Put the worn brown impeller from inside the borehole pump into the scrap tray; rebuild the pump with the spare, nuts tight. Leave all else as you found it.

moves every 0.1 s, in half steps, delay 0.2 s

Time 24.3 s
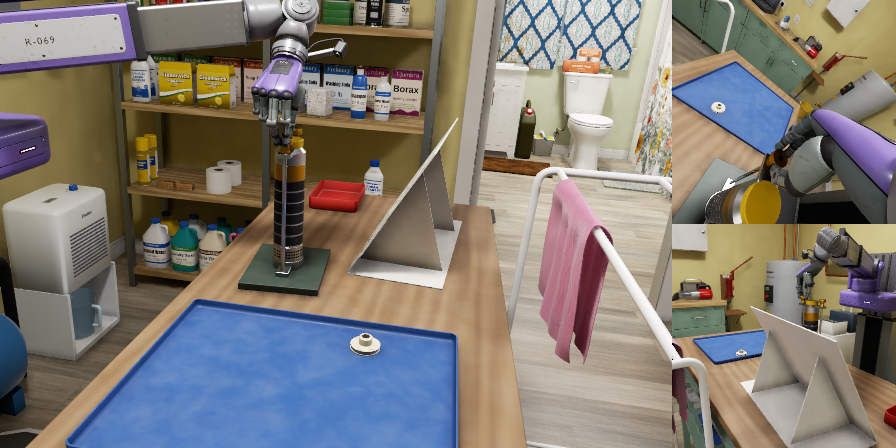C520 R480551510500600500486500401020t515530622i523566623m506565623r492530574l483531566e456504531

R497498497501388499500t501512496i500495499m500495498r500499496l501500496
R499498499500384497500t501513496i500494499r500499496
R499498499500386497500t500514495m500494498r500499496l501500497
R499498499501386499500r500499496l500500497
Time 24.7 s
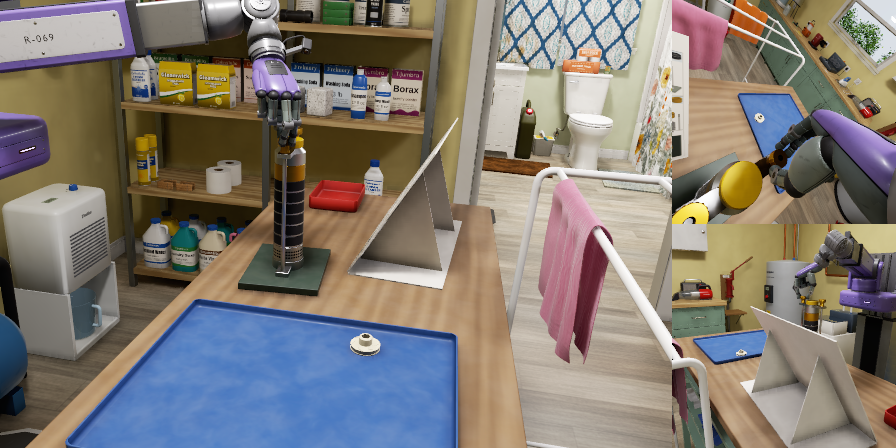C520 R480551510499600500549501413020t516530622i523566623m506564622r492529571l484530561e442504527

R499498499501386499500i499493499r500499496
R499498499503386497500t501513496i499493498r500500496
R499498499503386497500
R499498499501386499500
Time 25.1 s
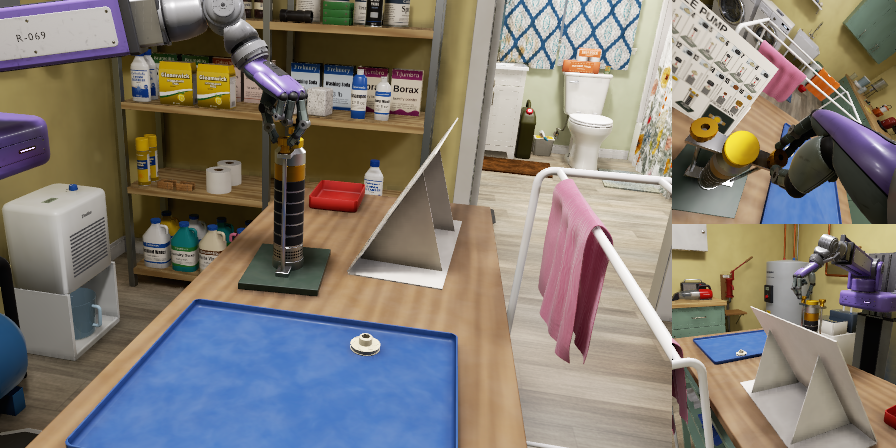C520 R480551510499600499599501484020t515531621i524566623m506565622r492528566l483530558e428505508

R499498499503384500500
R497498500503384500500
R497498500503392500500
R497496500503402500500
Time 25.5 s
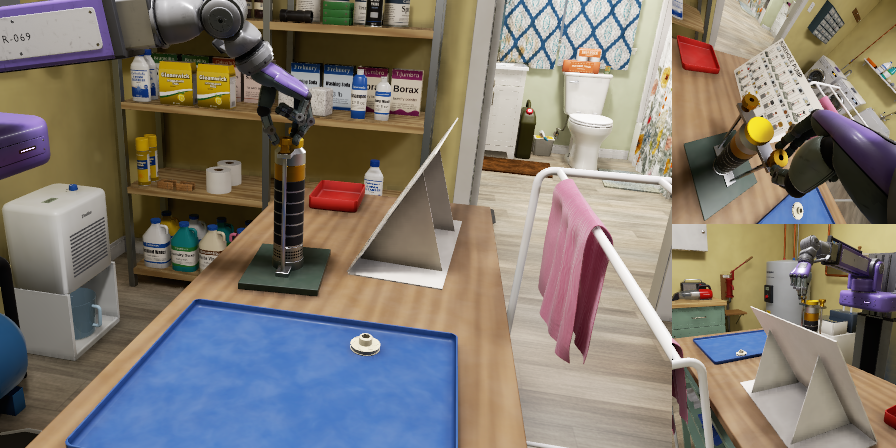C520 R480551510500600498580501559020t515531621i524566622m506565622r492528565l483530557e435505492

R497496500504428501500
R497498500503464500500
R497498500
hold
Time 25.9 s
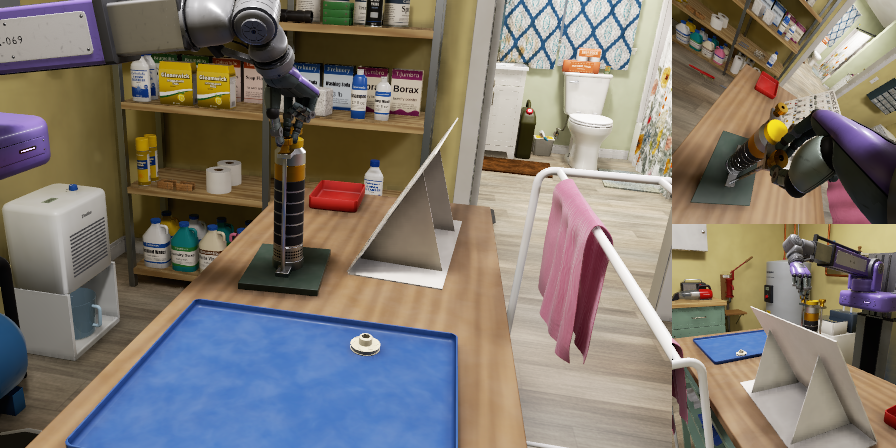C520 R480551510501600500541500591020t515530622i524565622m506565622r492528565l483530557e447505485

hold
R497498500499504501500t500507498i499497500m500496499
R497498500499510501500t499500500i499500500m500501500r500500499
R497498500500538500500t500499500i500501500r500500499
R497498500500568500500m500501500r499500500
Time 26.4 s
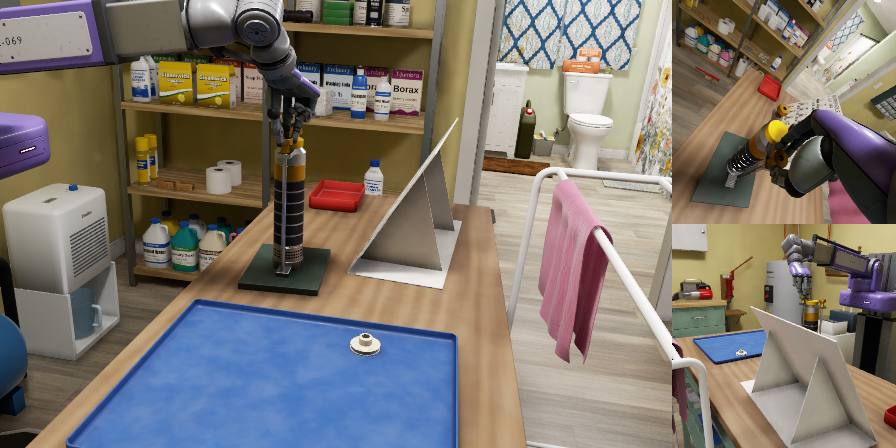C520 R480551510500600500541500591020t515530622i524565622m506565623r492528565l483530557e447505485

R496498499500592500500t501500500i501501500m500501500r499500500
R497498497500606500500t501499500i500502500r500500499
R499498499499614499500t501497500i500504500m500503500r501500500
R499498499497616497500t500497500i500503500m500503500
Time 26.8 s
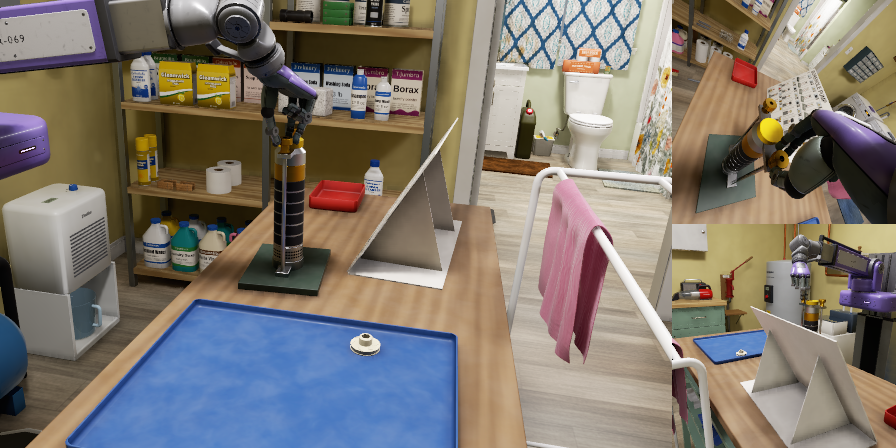C520 R480551510499600500580501560024t514528622i524567623m506567623r492528566l483530557e434505493

R499496499498614496500i500501500m500503499
R499496499498614496500t500498500i500501500m500502500r499501505l499501504
R501496499497614497500t500498500r499501506l499500505
R501496499497616497500l499501510
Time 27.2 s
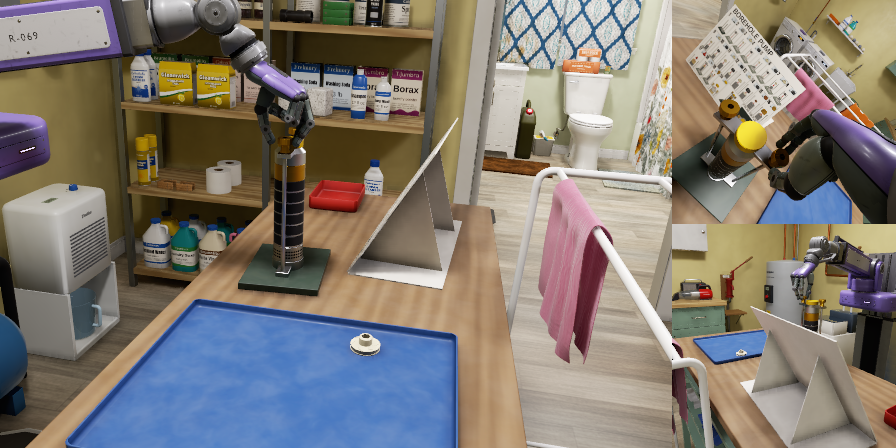C520 R479552510499600501599501485030t515526622i524570623m506571622r493528566l483530558e427505509

R501496499499616499500r499502507l500501509
R501498499497614500500i500501500r500501503l500500505
R501498499497614500500r500501503l500501503
R500496500497614500500r500501502l500501502
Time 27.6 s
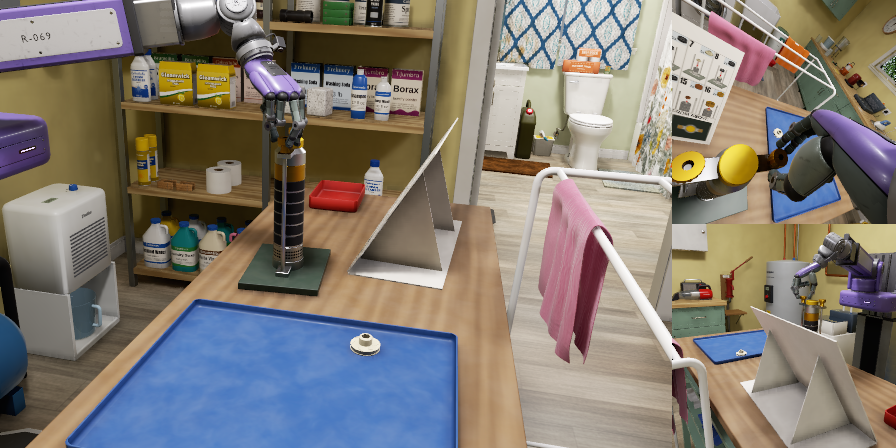C520 R480551510500600502558501419032t515524622i524571623m506571623r492530575l482531567e438505525

R500496497499604501500
R500496497499588501500l500501502
R500496497499554501500
R500498497499522501500
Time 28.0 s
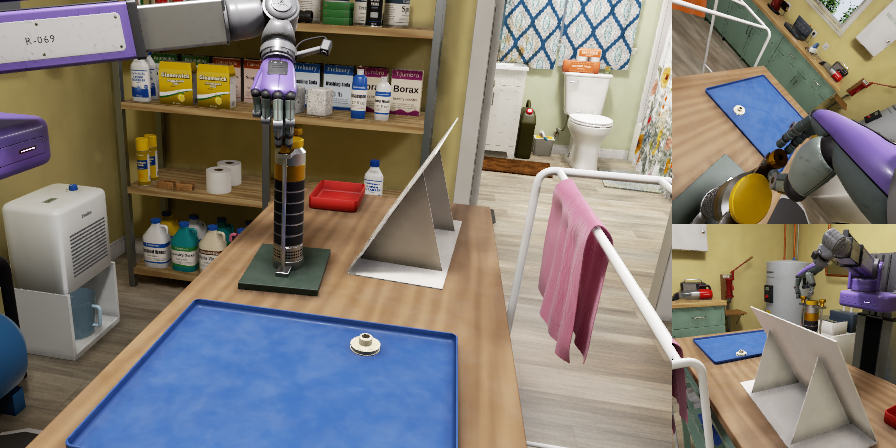C520 R480551510500600501488501401033t515524622i524572623m506571623r492531578l482532569e457504531

hold
hold
hold
hold
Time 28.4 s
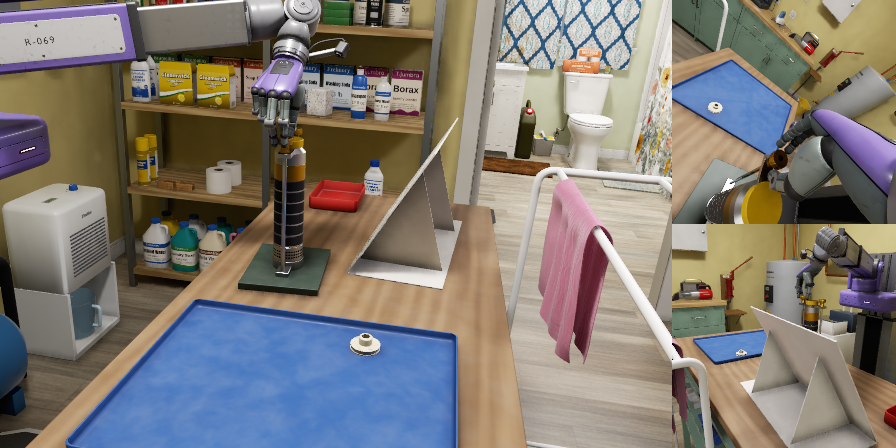C520 R480551510500600500472500404033t515524622i524572623m506571623r492531578l482532570e460504531

Rt500502500i500501500m500498500
Rt500505500i500497500m500495500
Rt500508500i500494500m500495500
Rt500504500i500490500m500495500
Rt500499500i500492500m500495500
Ri500497500m500495500
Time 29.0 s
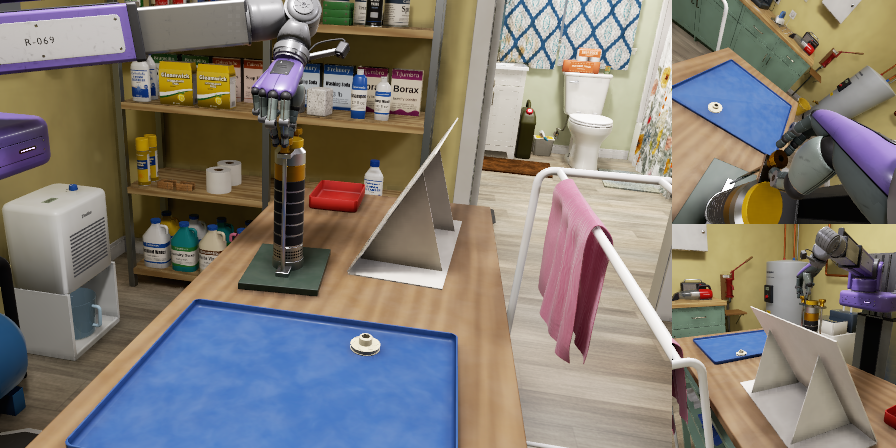C520 R480551510500600500472500404024t515528622i524568623m506567623r492531578l482532570e460504531

Rt501506498i499500499m500499499r500500499
Rt501513497i499497499m500497498r500499496l501499497
R499498499500494500500m500496498l502499496
R497496497500468500500t501510497i499495499m500495498r500499496
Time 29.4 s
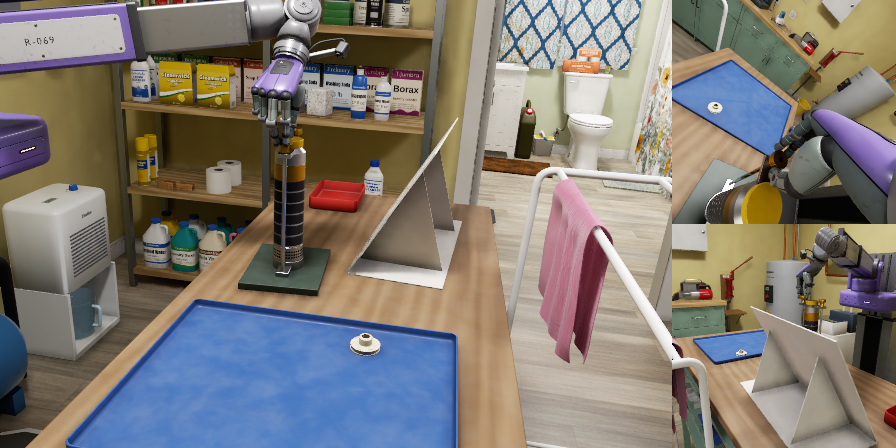C520 R480551510500600500472500404021t515528622i524565623m506564623r492531578l482532570e460504531

R497496497500436500500r500499496l502500496
R497498497501408499500r500499496l501499496
R497498497501392499500t500511497i499495499m500494498r500499496
R497496497500386497500t500512497i499494499r500499496l501499496
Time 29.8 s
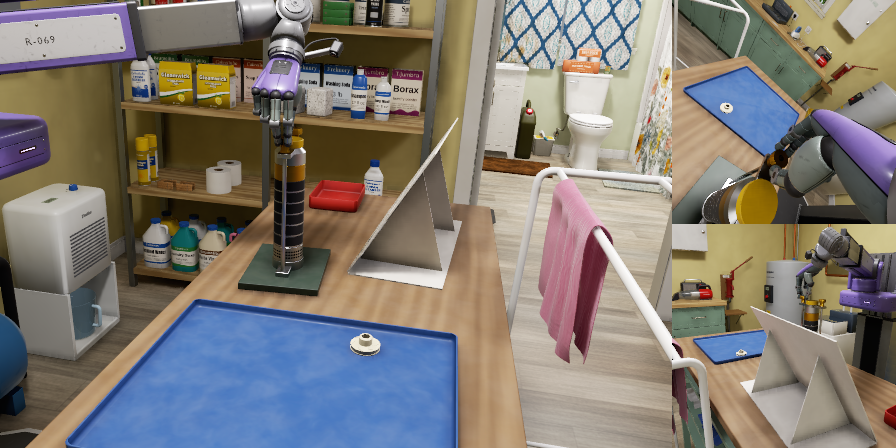C520 R480551510499600500501500400020t515530622i524565623m506564622r492530573l483531565e450504530

R497496497500386497500t500514496i499493499m500493498r500499496l501500496
R497498497500384497500i499493498r500499496
R497498497500386497500r500499496l500500498
R499498499501386499500r500500496l500501498
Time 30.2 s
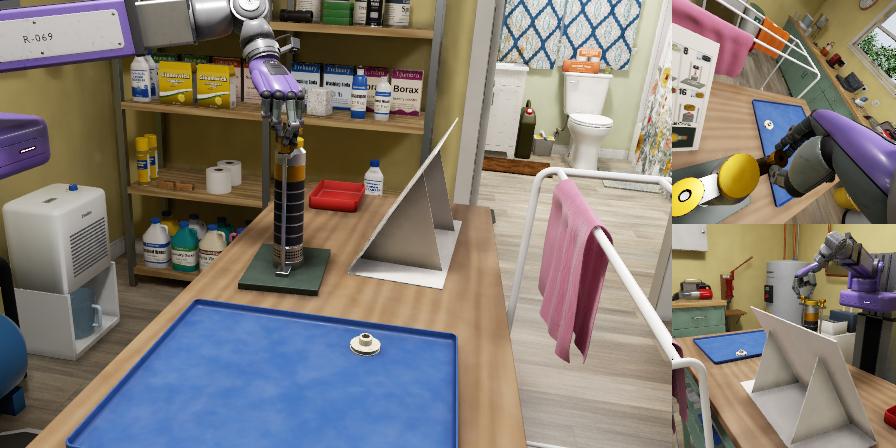C520 R480551510499600500572501431019t516530622i524565623m506564623r492529569l484530560e432505519

R499498499501386499500
R497498497503386497500
R497498497504386498500m500493497r500500497
R499498499503386500500
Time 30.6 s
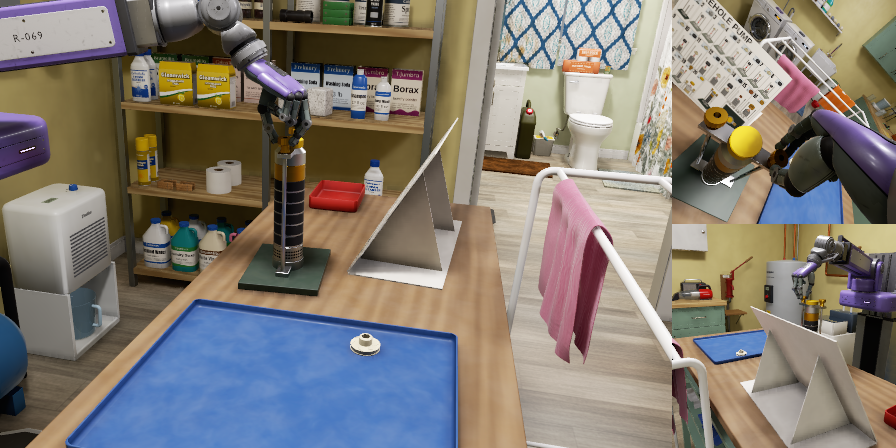C520 R480551510499600499600501494019t515531622i524565622m506564623r492528566l483531557e428505506

R499498499503388500500
R499496499503396500500
R499496499503412500500
R497496500503446500500
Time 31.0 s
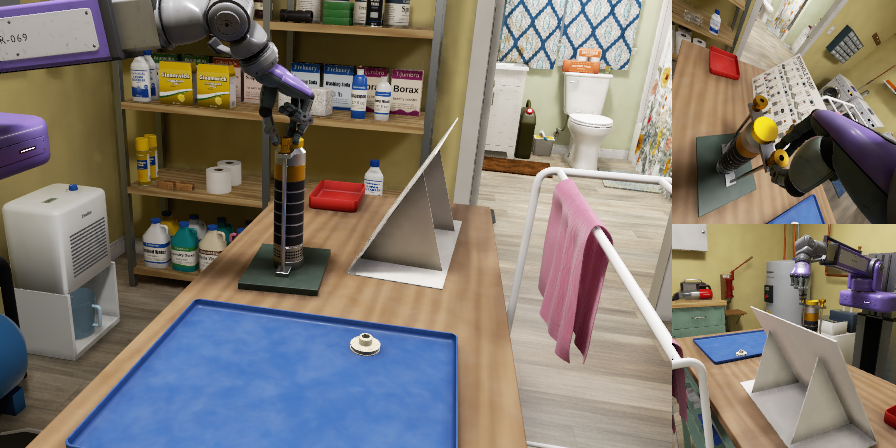C520 R480551510500600499568501573019t515531622i524565622m506565623r492528564l483531557e441504488

R497496500501478501500
Rt499510496i499494499
Rt499509497i500495499m499494498
Rt499508497
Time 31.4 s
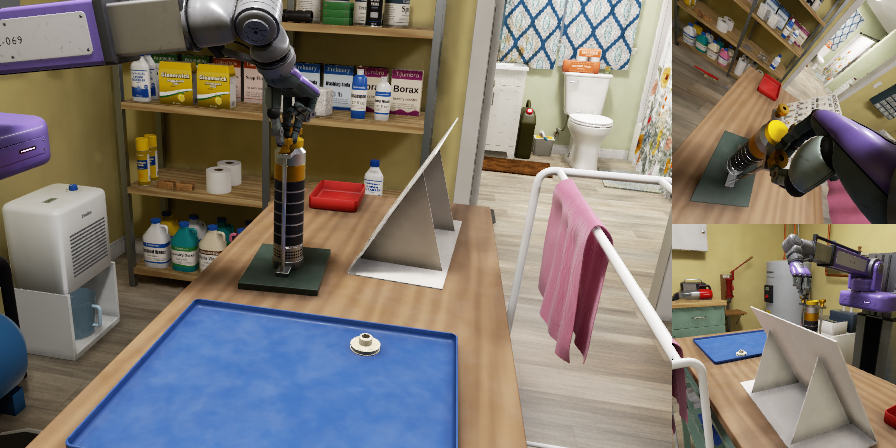C520 R480551510501600500541500591019t515531622i524565622m506564623r492528564l483531556e447504485

R496498499501502501500t500505499i500498500m500497499r500500499
R497498497501504501500t501500500i499501500m501500500r500500501
R497498497500522500500t501500500m501501500r499500500
R496498499499552499500t501500500i500501500r500500499
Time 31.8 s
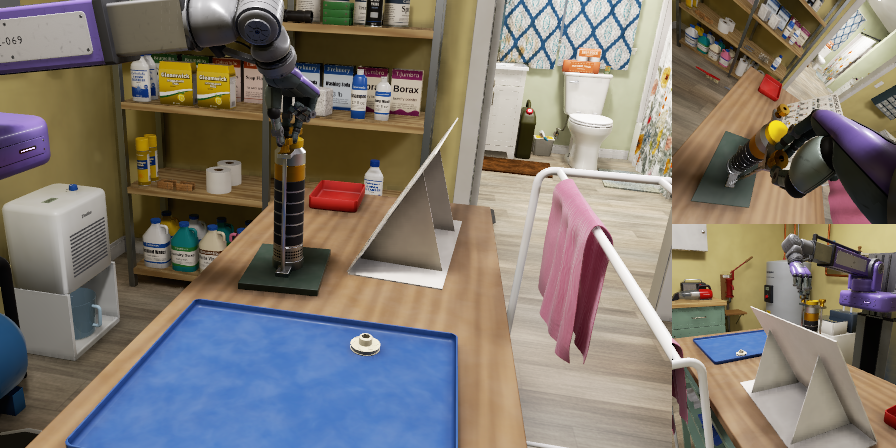C520 R480551510500600500541500591020t514529622i524565623m506565623r492528564l483531557e447504485

R496498499499580499500t500499500i500501500m500501500r500500499
R497498500500600500500i500501500
R499498499501610499500t501495500i500505500m500504500r500500501l500500501
R499498499500614497500i500505500m500505499r499501505l500500502
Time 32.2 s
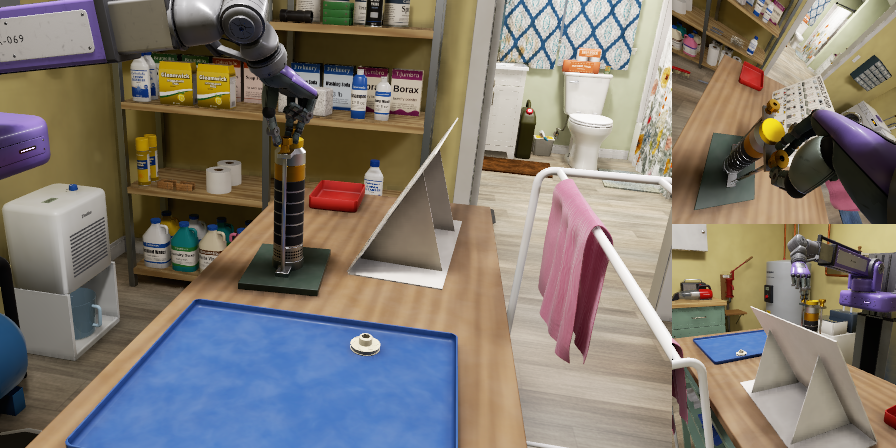C520 R480551510499600500574501568024t514528622i524567623m507567623r492528565l483531557e436505491

R499498499497614497500r499501506l500500509
R499498499497614497500m500502500l499501510
R499498499499614499500i500499500r500502508l499500506
R499498499499614499500i500499500r500502506
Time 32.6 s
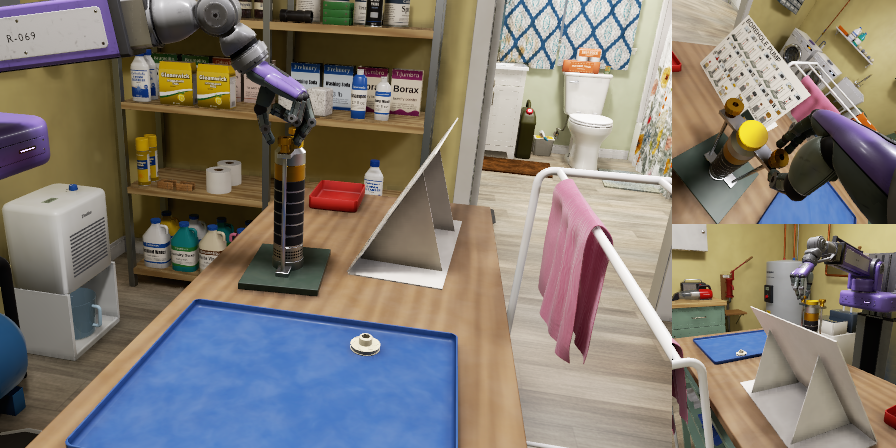C520 R480551510499600501600501495033t515524622i524572623m507572622r492529570l483531562e427505507

R501496499497614500500r500501503l500501502
R501496499497614500500r500501502l500501505
R501498499497614500500
R499500499497614500500
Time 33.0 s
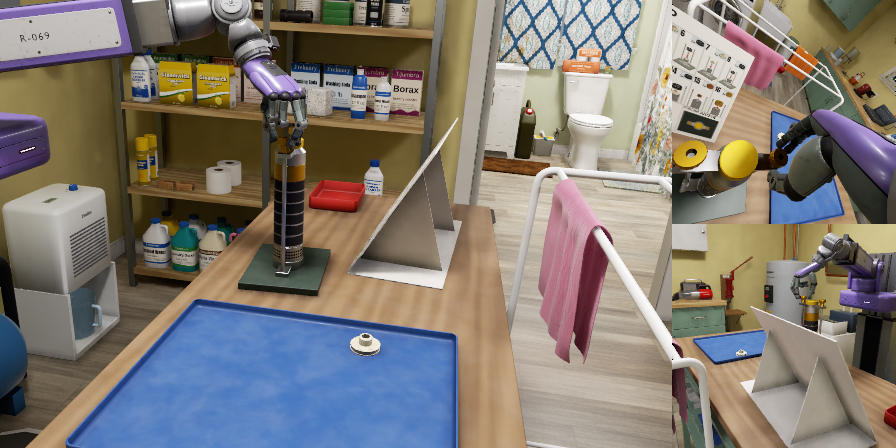C520 R480551510500600501566501425033t515523622i524571623m507572623r492531576l482532566e436504523

R499498499497610503500
R500498497497598503500i500501500
R500498497499572501500
R499498499500536503500
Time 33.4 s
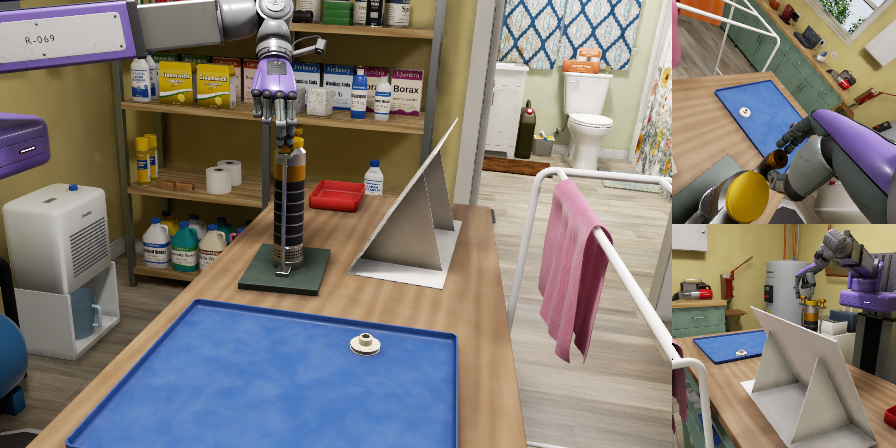C520 R480551510501600500495500400033t515523622i524571623m507572623r492532578l482532570e455504531

hold
hold
R499498499500500500500
hold
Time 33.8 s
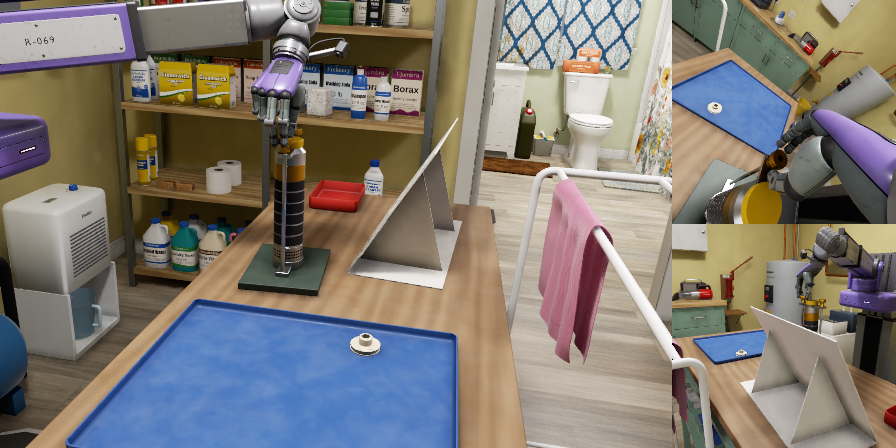C520 R480551510500600500471500404034t515523622i524572623m507572623r492532578l482532570e460504531

Rt500502500m500498500
Rt500505500i500496500m500494500
Rt500509500i500492500m500491500
Rt500505500i500490500m500494500
Rt500499500i500496500m500494500
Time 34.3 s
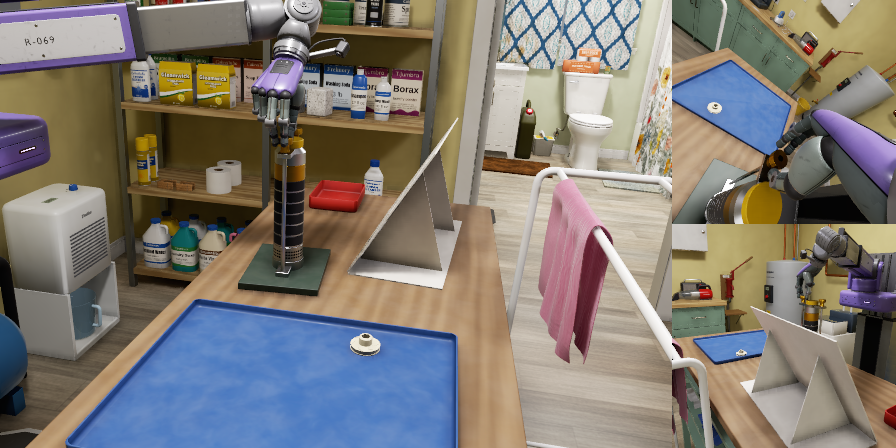C520 R480551510500600500471500404025t515528622i524568623m507567623r492532578l482532570e460504531

Rt500502499i499500500m500498499
Rt501509497i499498499m500496498r500499499l501500499
Rt501515496i499495499m499495498r500499496l502499496
R497498497500494500500t501512497
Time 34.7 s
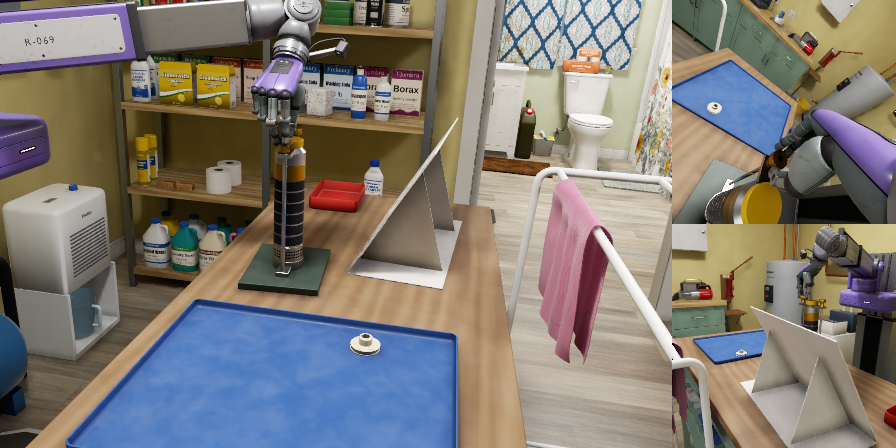C520 R480551510500600500471500404022t515528622i523565623m507564623r492532578l482532570e460504531

R498498496500466500500r500499496l502499496
R498498496501434499500t500511497m500494498r500499496l502499496
R497498497501408499500t500513496i500494498r500499496l501499496
R497498497500394500500t501514495m500494497r500499496l501499496
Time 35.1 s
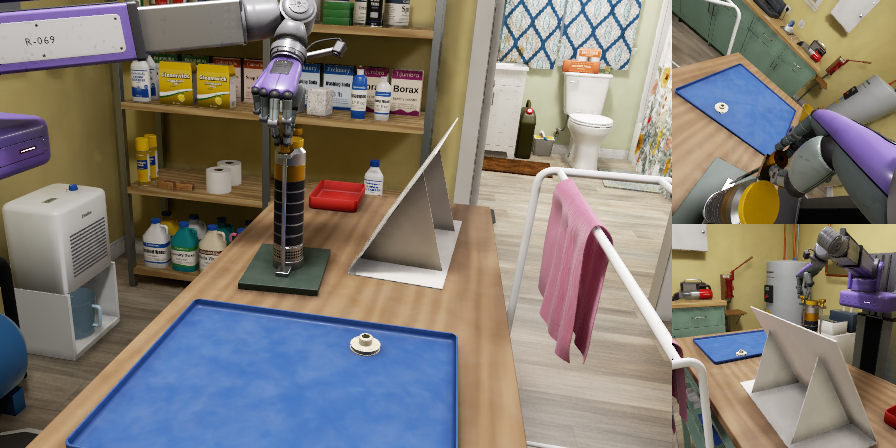C520 R480551510500600500493500400020t515529622i523565623m506563623r492530573l483531565e454504531

R499498499499386499500t501516495i499493498m500493497r500499496l501500497
R499498499500386497500r500499496
R497498497501386499500r500499496l500500498
R497498497501386499500
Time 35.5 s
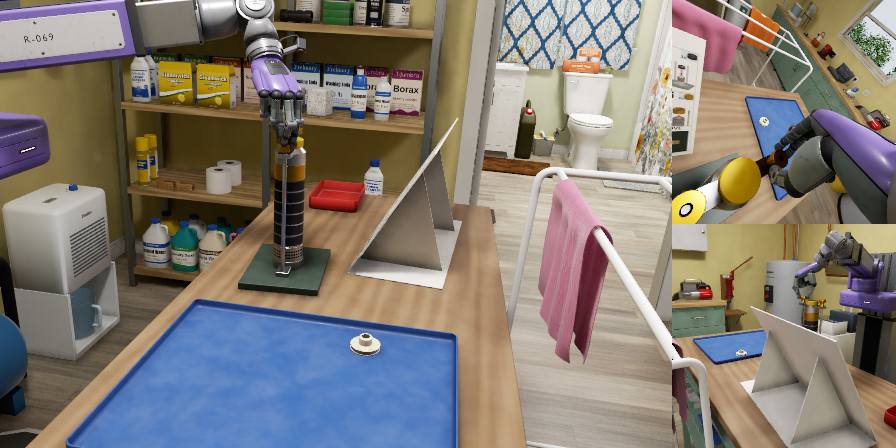C520 R480551510499600500565501424019t515530622i524565623m506563623r492529569l484530560e435505523

R499498499503386497500t500514495r500500496l500501499
R499498499503386497500
R499498499503384497500
R499498499501384499500m500492497r499500497l500501499
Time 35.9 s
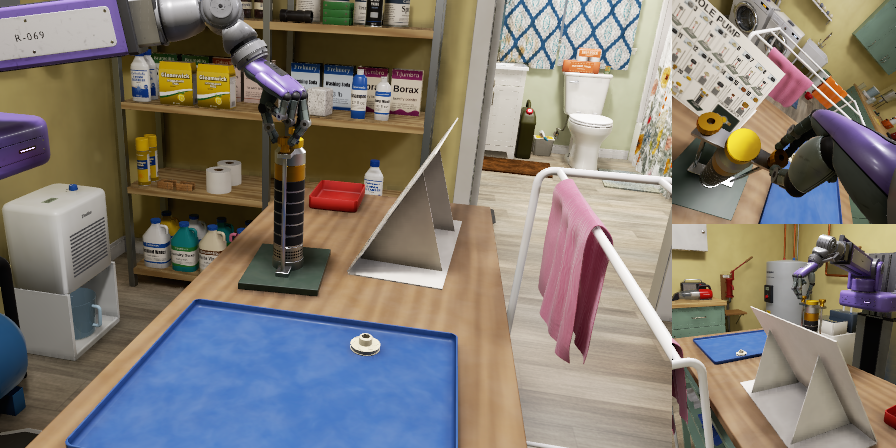C520 R480551510499600499600501493019t515530622i524565623m506564623r492529566l483530558e428505506

R499498499503386500500
R499498499503388500500
R499498499503396500500
R499498499504412501500
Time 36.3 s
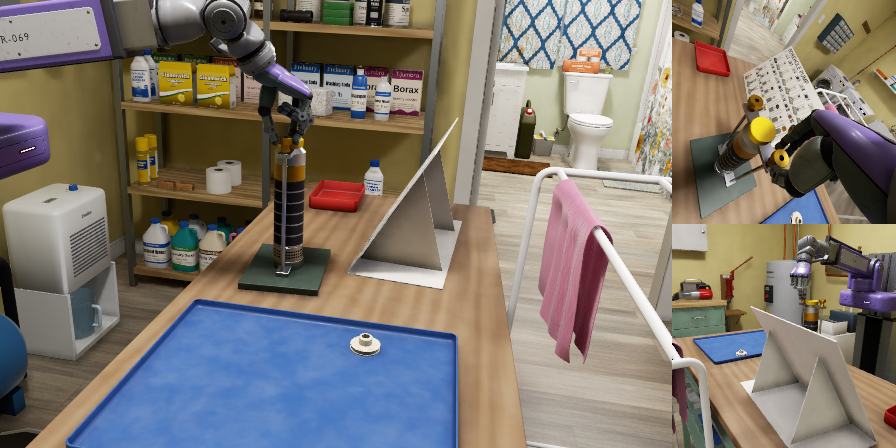C520 R480551510500600498574501567019t515530622i524565623m506564623r492529564l483531556e437504491

R499498499504444501500
hold
hold
hold
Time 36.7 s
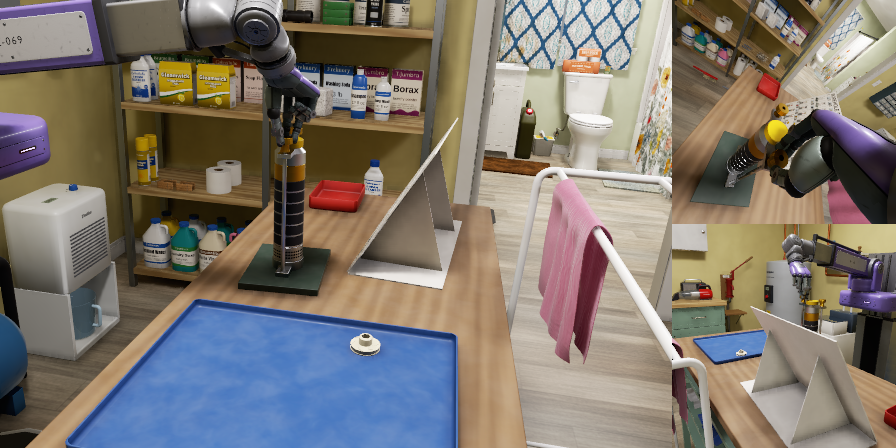C520 R480551510501600500541500591019t515530622i524565623m506564623r492529564l483531556e447504485

R496498499500502500500t501507498i499496499m500496499r500500499
R496498499500510500500t501500500i500501500m500501500r500500501
R497498500499536501500t500499500r499500500
R497498500499566501500i500501500r500500499
R496498499500592500500t500499500i500501500m500501500r500500499
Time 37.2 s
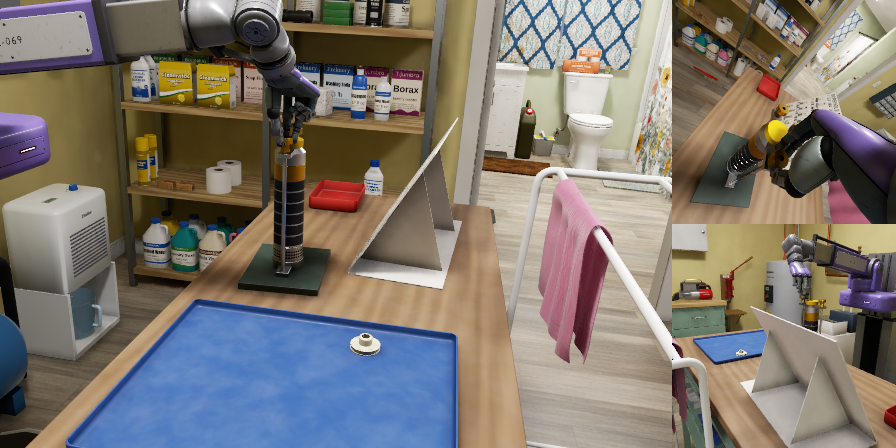C520 R480551510500600500543500590021t514530622i524565623m506565623r492529564l483531556e446504485

R496498499500608497500t500499500
R497498500500612497500t500495500i500505500m500504500r500500501l500500501
R499498499499614499500m500506499r500500505l499501504
R499498499499616499500t501497500i500504500r500501509l500500506
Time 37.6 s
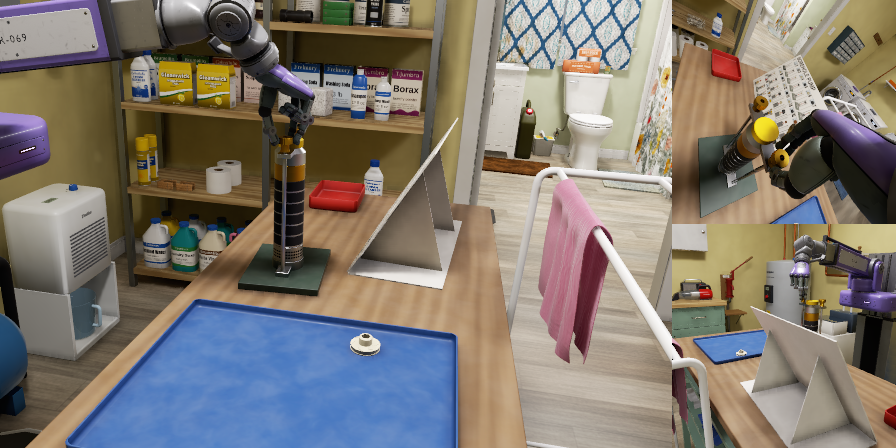C520 R480551510499600500590501543024t514528622i524567623m506567623r492529565l483531557e431505497

R500496500497614497500t501499500i500501500m500502500l500500509
R500496500497614497500r499502508l500501507
R501496499497614497500l500501506
R500498497499614499500m500499500l500500505
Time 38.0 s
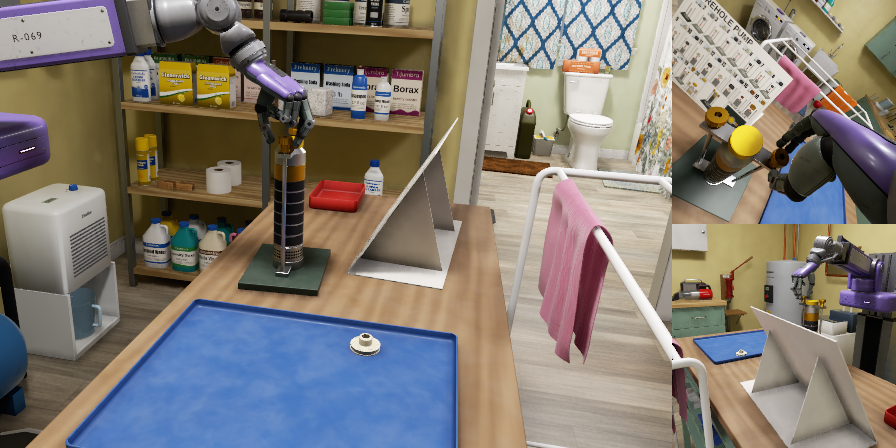C520 R480551510499600501594501466033t515524622i524572623m506573623r492529573l482531564e429505514

R500498497497614500500l500500504
R499498499497616500500r500501501l500500502
R500498500497614500500l500501502
R500498497499604501500
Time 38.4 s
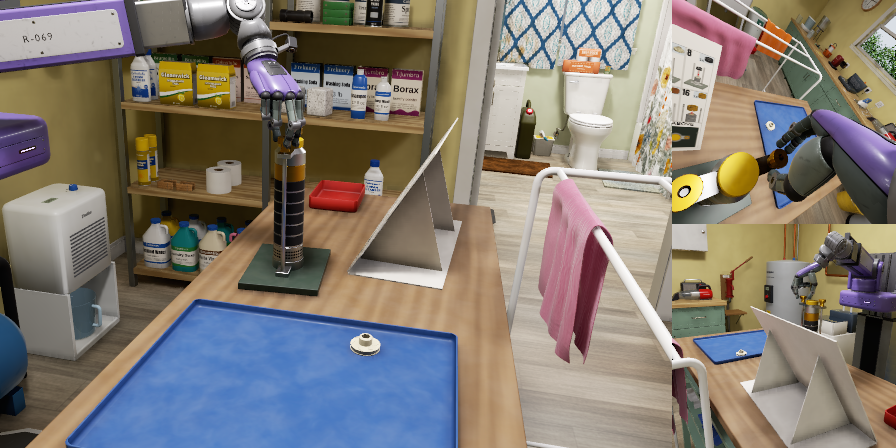C520 R480551510500600501541501409033t515524622i524572623m506572623r491531578l482532569e443504528

R500496497499586501500
R500496497499554501500
hold
hold
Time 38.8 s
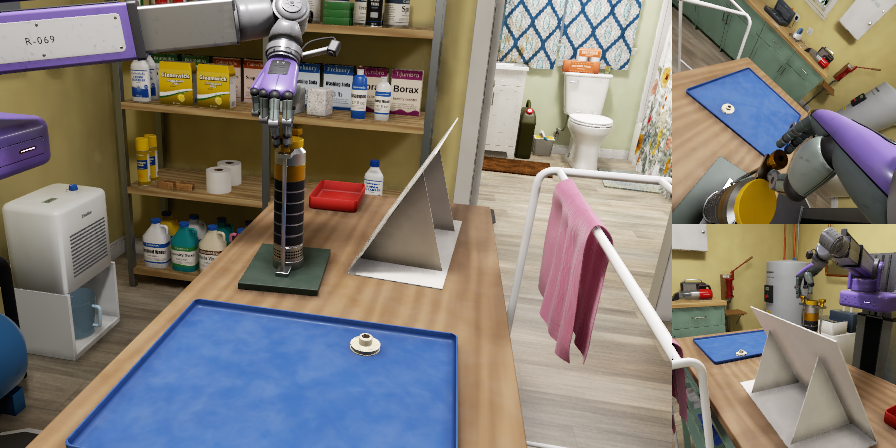C520 R480551510501600500476500403033t515524622i524572623m506572623r491532579l482532570e459504531

hold
Rt500503500i500498500m500496500
Rt500507500i500494500m500493500
Rt500510500i500491500m500495500
Rt500504500i500496500m500495500
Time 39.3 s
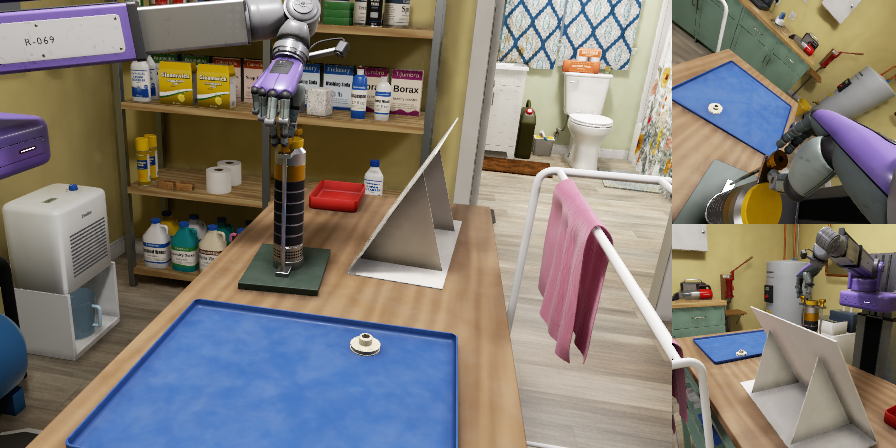C520 R480551510500600500472500404030t515525622i524571623m506570623r491532579l482532570e460504531

Rt500498500i500496500m500495500
Rt500504498i500498499m500498499r500499499
Rt501512496i499495499m500497498r500499496l501499498
Rt501514496m500497498l501499496
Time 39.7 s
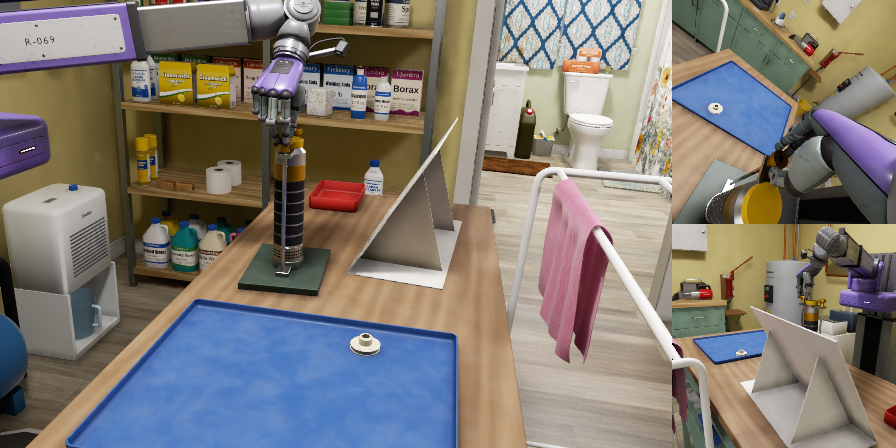C520 R480551510500600500472500404023t515527622i524565623m506564623r491532579l482532570e460504531

R499500499500484500500r500499496l502499496
R497498497501452501500i499495499m500496499r500499496l502500496
R497498497501420501500r500499496l502500496
R497498497501398499500i499494499r500499496l501499496
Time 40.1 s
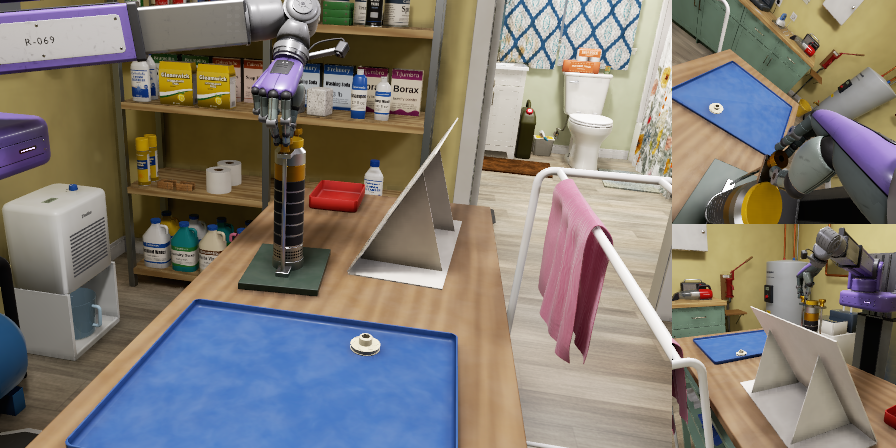C520 R480551510500600500480500402021t515529622i524565623m506564622r491531575l483531566e456504531

R497498497500388497500t501514496i499493498m500495498r500499496l501499496
R497498497500386497500t501515496i499492498m500494498r500499496l500499496
R499498499501386499500t500515495r500499496
R497498500501384499500r500499496l500500498
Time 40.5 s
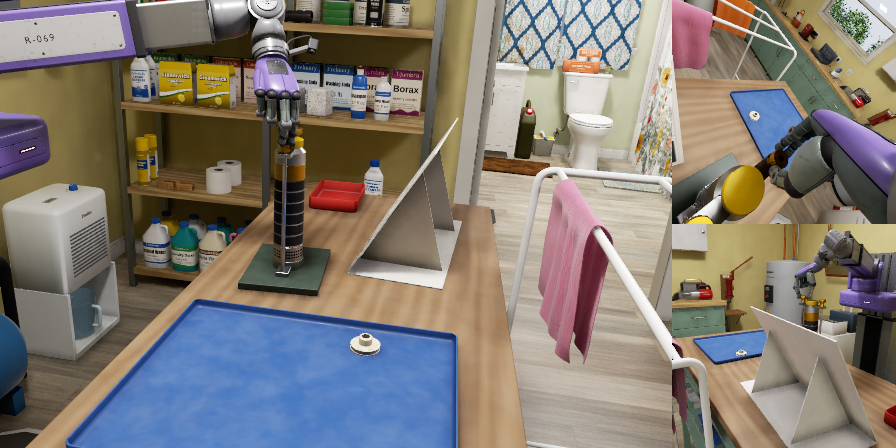C520 R480551510499600500548500412020t516529622i523565623m506564622r491529571l484530561e437505524

R496498499501386499500r500500496l500501498
R497498497501386499500i499491498r500500496
R497498497503386497500
R497498497503384497500t500513496m500493497r500500496
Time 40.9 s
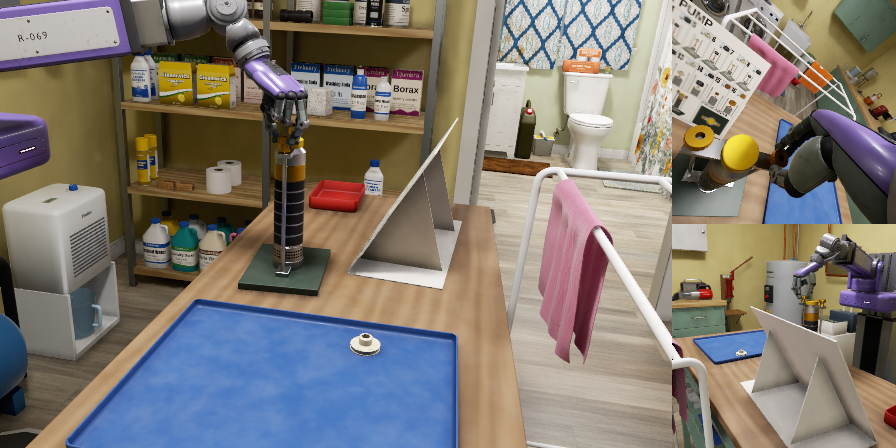C520 R480551510498600499596501474020t516530621i524565623m506565623r491529567l483531558e428505508

R499498499504384498500
R499498499503384500500
R499498499503392500500
R497498500503402500500
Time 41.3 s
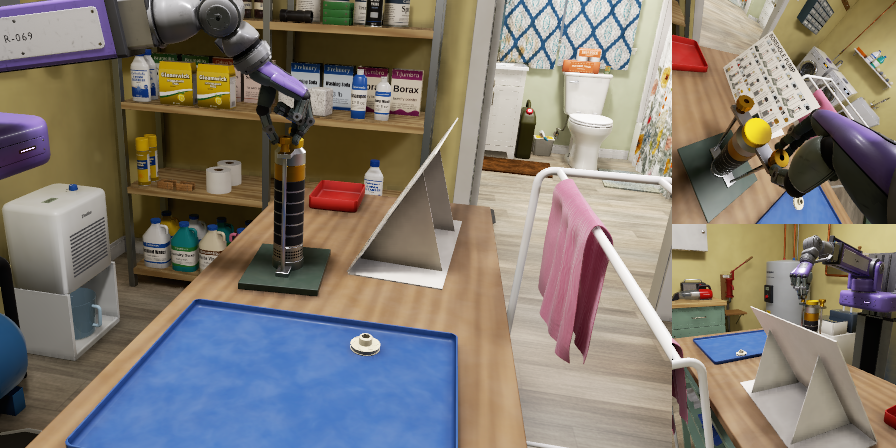C520 R480551510499600499590501543019t516530621i524565623m506565623r492529565l483531556e432505495

R497498500503428500500
R497498497501462501500
R496498499501488501500
hold
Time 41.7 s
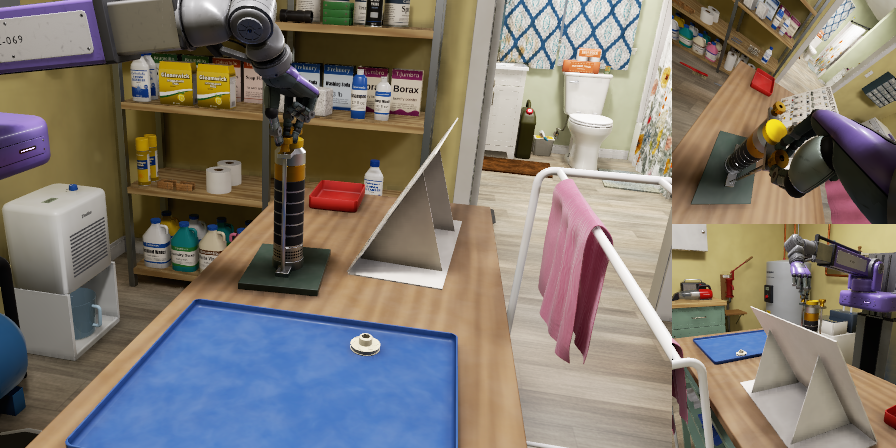C520 R480551510501600499543500590019t515530622i524564623m506564622r492529565l483531556e447504486

hold
R497498500501502501500t500507498i499496499m500497499r500500499
R497498500500510500500t501500500i500499500m500499500r500500501l500500501
R496498499500538500500t500499500i500501500m500501500r499500500l500500499
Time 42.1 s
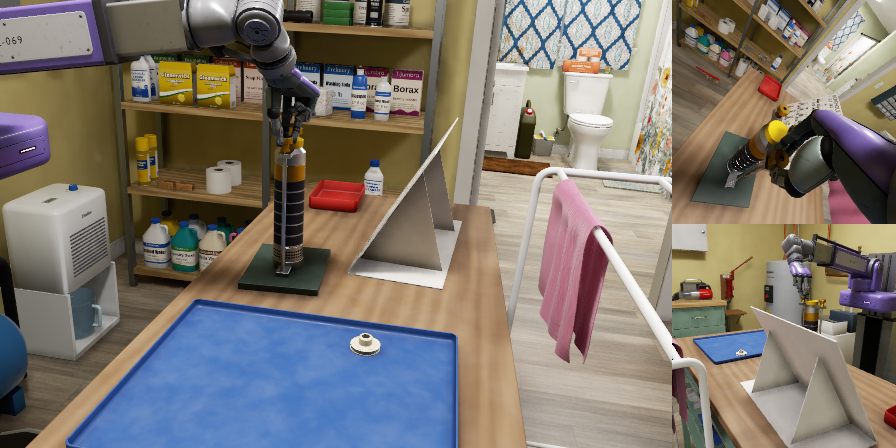C520 R480551510500600500541500591019t515530622i524564623m506565622r492529565l483531556e447504485

R496500499500568500500i500501500r500500499l500500499
R497500497500592500500t500499500i500501500m500501500r500500499l501500500
R499498499500606500500i500501500l500500501
R499498499499612499500t500495500i500505500m500504500r500500501
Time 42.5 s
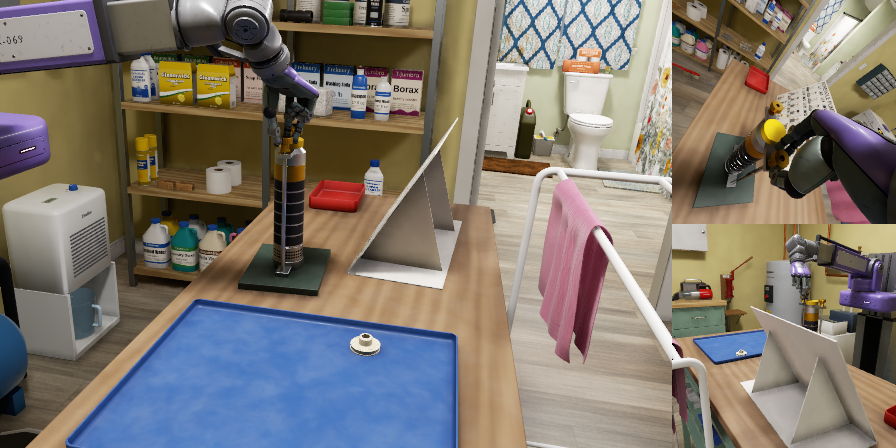C520 R480551510499600500568501574023t515528622i524566623m506567623r492529565l483531556e437505490

R499498499499616499500i500506500m500505500r500500503l500500506
R499496499497614497500i500504500m500505500r500502509l500500510
R500496500497614497500m500502500l500499508
R500496500497614497500r500501506l499501506
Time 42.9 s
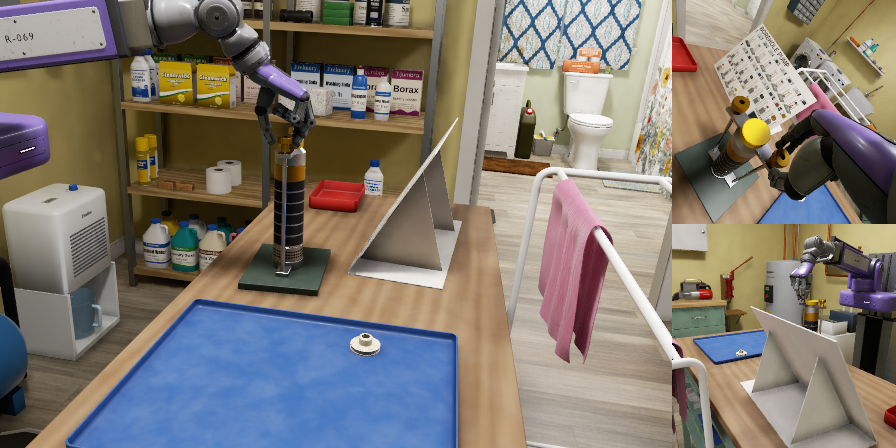C520 R480552510498600500599502515030t515525622i524570623m506570623r492528566l483531557e429505501

R500496500497614497500m500499500r500501503l500502504
R500496497499614499500r500501503l500502505
R500498497499616499500l500501502
R501498499497616500500r499501502l500500502
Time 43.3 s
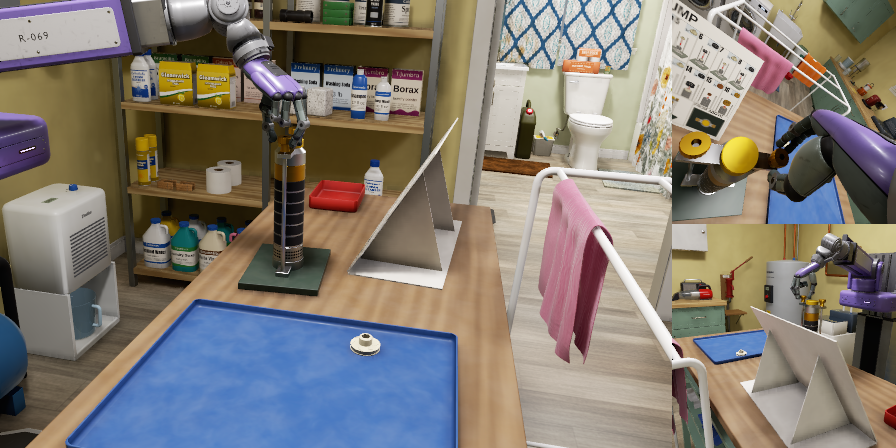C520 R480551510500600501573501432033t515523622i524572623m506572623r492530576l482532567e434505522

R500498500499612501500l500500502
R500498497499602501500
R500496497499588501500
R499496499499554501500
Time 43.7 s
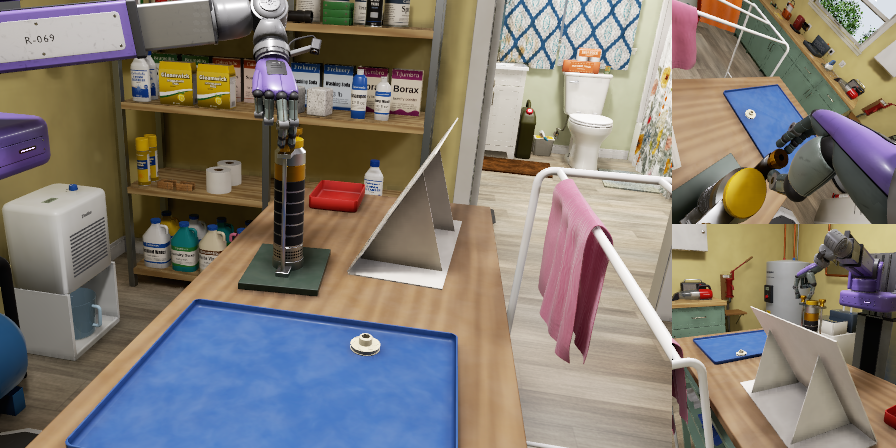C520 R480551510501600501504501400033t515523622i524572623m506572623r491532578l482532570e453504531

R499498499499522501500
hold
hold
Rt500502500i499497500m500498500
